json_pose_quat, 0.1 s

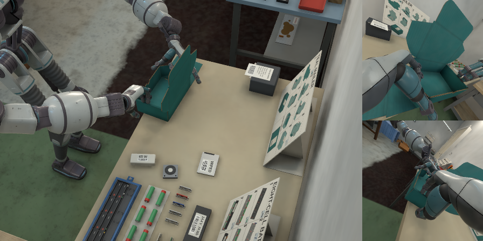R 602 -149 906, 15 21 -97, 9 97 23, 55, tips 22 20 154, 30 96 155, 6 96 155. L 645 91 872, -13 -85 -50, -98 17 -3, 119, tips 23 35 143, 28 -39 101, 6 -190 126. Base. Camera 1212 -1197 2352, -23 57 -79, 94 34 -3
{"right": {"position": [0.602, -0.149, 0.906], "rotation": [0.069, 0.052, 0.990, 0.112], "gripper": 0.055, "thumb": [0.022, 0.020, 0.154], "index": [0.030, 0.096, 0.155], "middle": [0.006, 0.096, 0.155]}, "left": {"position": [0.645, 0.091, 0.872], "rotation": [0.373, 0.551, -0.669, 0.332], "gripper": 0.119, "thumb": [0.023, 0.035, 0.143], "index": [0.028, -0.039, 0.101], "middle": [0.006, -0.190, 0.126]}, "base": [0.000, 0.000, 0.000]}

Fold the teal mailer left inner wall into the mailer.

{"right": {"position": [0.601, -0.151, 0.896], "rotation": [0.063, 0.051, 0.992, 0.100], "gripper": 0.054, "thumb": [0.022, 0.021, 0.154], "index": [0.031, 0.096, 0.155], "middle": [0.007, 0.093, 0.155]}, "left": {"position": [0.646, 0.091, 0.871], "thumb": [0.023, 0.037, 0.142], "index": [0.028, -0.041, 0.096]}}
